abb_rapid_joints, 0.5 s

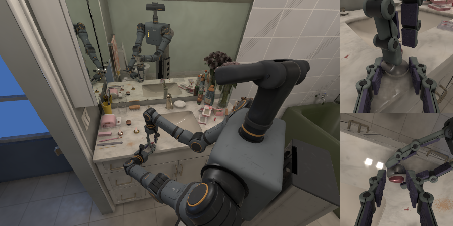R joints 29 -9 76 -6 -109 30, 546 -148 57, -6 3 -100, 45 89 0, 35. L joints 35 -13 26 75 -66 65, 553 -137 16, 12 -96 -24, -99 -12 0, 41. Torso joints 790. Camera 94 393 865, 40 -67 -62, -84 -54 4
T_ROB_R: MoveAbsJ [29.0,-8.7,76.2,-5.7,-108.7,29.8], vmax, fine, tool0;
T_ROB_R: g_MoveTo 34.7;
T_ROB_L: MoveAbsJ [34.9,-12.8,25.6,74.7,-65.7,64.8], vmax, fine, tool0;
T_ROB_L: g_MoveTo 41.1;
Set_torso [790.1];

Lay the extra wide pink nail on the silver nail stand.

T_ROB_R: MoveAbsJ [31.4,-8.7,75.7,-5.5,-110.6,29.9], vmax, fine, tool0;
T_ROB_R: g_MoveTo 35.0;
T_ROB_L: MoveAbsJ [34.8,-12.9,25.7,74.7,-65.8,64.7], vmax, fine, tool0;
T_ROB_L: g_MoveTo 37.4;
